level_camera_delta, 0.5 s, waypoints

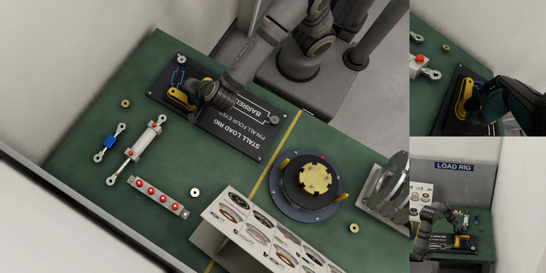R 5 1002 474, 0 100 0, -54 0 84, 20, tips 11 17 105, 15 62 106, 5 37 59. Base. Camera 1066, 4 94 33, 100 -4 0

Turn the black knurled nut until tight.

R500500500500500500480t496521499i506479496m500500499 B500500500
